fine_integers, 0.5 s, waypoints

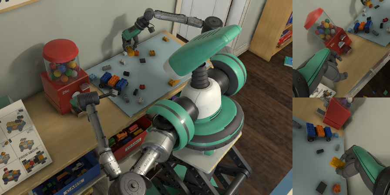R 623 -165 114, 1 -1 -100, 50 87 -1, 15, tips 15 24 124, 15 65 125, 6 44 65, -10 40 58, -21 40 52. L 393 335 178, 0 -1 -100, -92 38 0, 29, tips 15 -17 124, 15 -77 126, 6 -44 74, -10 -40 66, -22 -39 59. Base. Camera -280 829 1140, 42 -55 -72, -75 -66 6
62342,-16545,11387,8074,30278,-158,1525,1473,2426,12427,1489,6529,12540,635,4373,6497,-954,4047,5800,-2133,4032,5247,39269,33451,17840,17417,-26069,143,2873,1510,-1674,12424,1522,-7725,12554,599,-4369,7429,-987,-4007,6634,-2155,-3860,5931,0,0,0

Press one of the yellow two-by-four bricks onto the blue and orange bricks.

59760,-2400,11403,-609,31421,-118,58,1593,4127,12031,1736,4902,12042,638,4478,6242,-1049,4215,5630,-2143,4161,5055,39257,33462,17817,17444,-26057,195,2862,1545,-1628,12494,1498,-7680,12570,597,-4377,7433,-993,-4005,6642,-2131,-3854,5923,-9,-14,0
